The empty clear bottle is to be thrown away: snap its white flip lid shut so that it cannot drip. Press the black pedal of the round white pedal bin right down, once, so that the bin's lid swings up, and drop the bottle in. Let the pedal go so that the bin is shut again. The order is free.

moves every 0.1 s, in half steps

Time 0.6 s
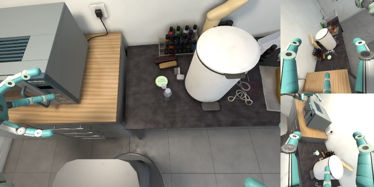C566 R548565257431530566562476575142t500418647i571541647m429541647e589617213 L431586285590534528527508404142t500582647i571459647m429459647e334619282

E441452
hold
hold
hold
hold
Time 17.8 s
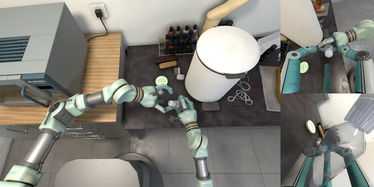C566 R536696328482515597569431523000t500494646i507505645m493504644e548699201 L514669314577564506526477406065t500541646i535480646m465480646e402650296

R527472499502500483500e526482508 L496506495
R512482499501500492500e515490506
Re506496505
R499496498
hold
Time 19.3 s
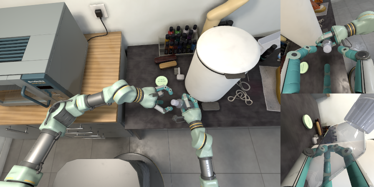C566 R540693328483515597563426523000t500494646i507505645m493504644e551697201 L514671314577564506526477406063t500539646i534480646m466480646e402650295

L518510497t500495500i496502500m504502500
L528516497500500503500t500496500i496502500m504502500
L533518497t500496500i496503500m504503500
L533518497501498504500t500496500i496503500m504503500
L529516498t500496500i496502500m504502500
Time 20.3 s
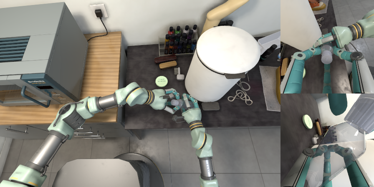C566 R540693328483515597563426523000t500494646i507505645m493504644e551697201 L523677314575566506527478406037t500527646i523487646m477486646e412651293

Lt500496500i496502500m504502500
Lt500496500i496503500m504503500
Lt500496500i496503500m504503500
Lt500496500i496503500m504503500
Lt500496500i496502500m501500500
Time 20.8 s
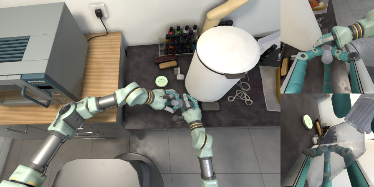C566 R540693328483515597563426523000t500494646i507505645m493504644e551697201 L523677314575566506527478406026t500521646i518490647m481489647e412651293

Lt500496500i500499500
Lt500499500i498501499m502501499
Lt500495497i491505495m511506495
Lt500489495i483510491m518511491
Lt500485492i478512487m522513487
Li479511488m521512488
hold
Rt500491501i504502500m495503500 Li480511489
Rt500493499i506503500m494503500
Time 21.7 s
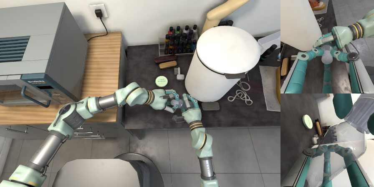C566 R540693328483515597563426523000t500493646i507505645m493504644e551697201 L523677314575566506527478406022t500518645i517491646m483490646e412651293

Rt500489501i506504500
Rt500481506i511506504m489506504
Rt500481505i512507504m489507504
Rt500480504i513507504m487508505
Rt500484501i512507503m487508504
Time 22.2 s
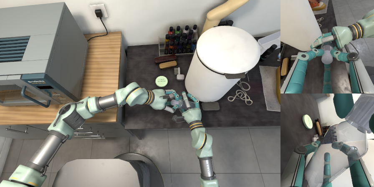C566 R540693328483515597563426523037t500469651i521513648m479512648e551697201 L523677314575566506527478406022t500518645i517491646m483490646e412651293

Rt500483500i513507502m487508503
Rt500484500i512507502m488507502
Rt500484499i512506501m489507501
Rt500485498i511506500m490506500
Rt500486497i510505499m490506499
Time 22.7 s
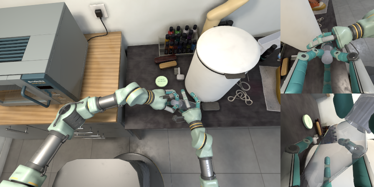C566 R540693328483515597563426523080t500444650i538522651m462522651e551697202 L523677314575566506527478406022t500518645i517491646m483490646e412651293

Rt500487497i510505499m491505499 Li480510489
Ri510505498m491505498
Ri510506498m491505498
R500496493i509506498m491505498
R502494486i509506497m490506497
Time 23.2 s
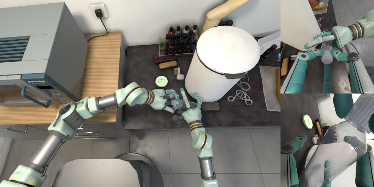C566 R540693328483515597563426523109t500431647i552530649m449529649e551697201 L523677314575566506527478406022t500518645i516491646m483490646e412651293

R507488472t500500499i506504498
R512482456
R515478433t500501500e533460437
R517478414t500501500e537450417
R518478401e533440402
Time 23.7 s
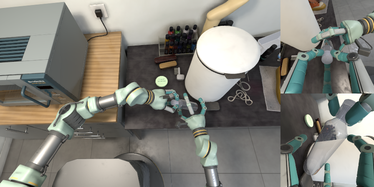C566 R543690318483516597563426523118t500432647i558534647m442534646e556691191 L523677314575566506527478406022t500518645i516491646m483490646e412651293

R520478394498500501500e525438398
R526484402491502502500e521434406 L496490498502502496500
R534492416484504505500e522434423 L495480496504502495500
R545502440474508509500 L492458496509504488500
R551510464470510513500 L488438494513504485500
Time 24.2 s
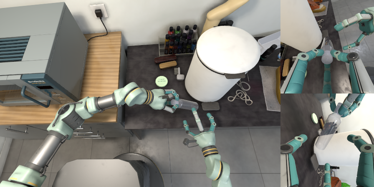C566 R550688298485523596566430527118t500433647i558534647m442534646e560678171 L523675314577563507525479405022t500518645i516491646m483490646e410651293

R558520486464512515500 L485414494520506477500i479509489
R560524500461514515500 L484398492525508473500
R563528510461516515500 L486388491528508471500e470494507
R565528516462518513500 L486386491528508471500e475494507
R568532524464516515500 L488386491529506473500t500488495i482509491m519510490e482492506
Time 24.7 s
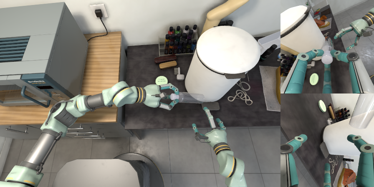C566 R563694298490548587576447537118t500433647i558534647m442534646e568671176 L521654313588546512517493402022t500518645i516490646m482490646e403649295

R571534527467516513500 L488386494531504471500t500491496i486507493m515508492
R566532530473514511500 L491386494532504473500
R558530526479512506500 L494388495532502473500
R543520520488508504500 L496398495529502475500m516508492
R527512512492504503500 L498412497526500478500
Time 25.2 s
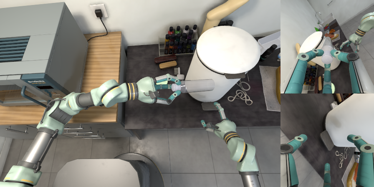C566 R577702304494563577583460538118t500433647i558534647m442534646e577664188 L520630312595525518516513402023t500519646i516490646m482490646e401646297

R512504506 L498434497519500483500
L498456497513500490500
L498476497506500495500
hold
hold
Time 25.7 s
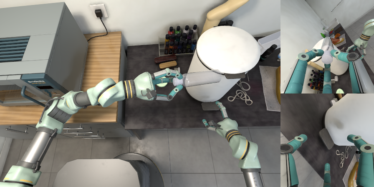C566 R579703305494564576584462539118t500433647i558534647m442534646e578663189 L520620313597516520517521404023t500519646i516490646m482490646e401644297

hold
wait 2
Rt500514501i486492501m513492501
Rt500520502
Rt500514503i492495503m507496503
Rt500512503i495497503m505497503
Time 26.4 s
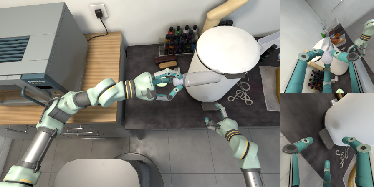C566 R579703305494564576584462539091t500449649i547527649m452528648e578663189 L520620313597516520517521404023t500519646i516490646m482490646e401644297

Rt500512502i495497503m505497503
Rt500513502i492495502m508496502 Li486508493m516507492
Rt500514500i491494501m509495501
Rt500514500i490494501m509495501
Rt500515498i490494500m509494500
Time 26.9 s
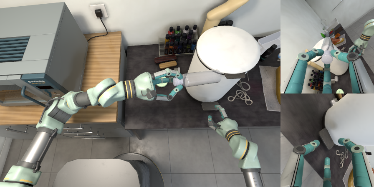C566 R579703305494564576584462539061t500469651i536520651m463522651e578663189 L520620313597516520517521404023t500519646i517491646m482490646e401644297

Rt500515498i490495500m509495500
Rt500515497i490494499m509495500
Rt500514497i490495499m509495500
Rt500511498i490494499m509495500
Ri491495499m509495499
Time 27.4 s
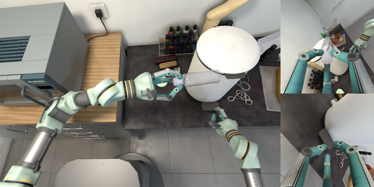C566 R579703305494564576584462539027t500490647i522513650m475514651e578663189 L520620313597516520517521404023t500519646i517491646m482490646e401644297

R498500504t500503499i491495498m510494498
R498504514i490494498m510494498
R497510530i490494498m510494498
R499514541i491495497m509495497
R498518547m508495497
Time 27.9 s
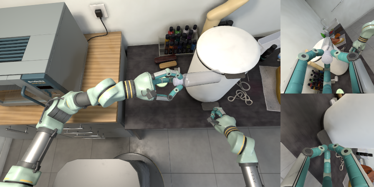C566 R579706310494564576584462539005t500492646i509505647m489506648e578664194 L520620313597516520517521404023t500519646i517491646m482490646e401644297

R498520547
R497522540m503498499e495520546
R498522534
R498524524
R498524514
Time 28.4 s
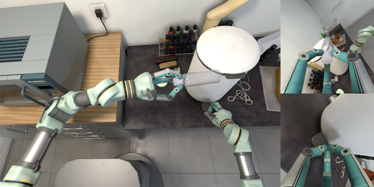C566 R579711319494564576584462539001t500492646i508505647m492504647e578667203 L520620313597516520517521404023t500519646i517491646m482490646e401644297

R496524505
R498524501
R497526500
R498530497t500499501
R499538496t500497502m500497500
